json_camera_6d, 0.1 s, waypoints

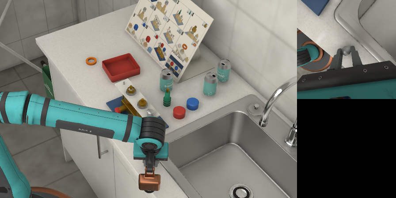R 8 217 1636, 0 51 86, 100 4 -2, 24. Camera 1335, 2 -71 -71
{"arm": {"position": [0.008, 0.217, 1.636], "rotation": [0.043, -0.856, 0.515, 0.999, 0.038, -0.020], "gripper": 0.024}}

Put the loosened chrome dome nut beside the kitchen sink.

{"arm": {"position": [0.007, 0.224, 1.642], "rotation": [0.040, -0.850, 0.526, 0.999, 0.036, -0.018], "gripper": 0.013}}
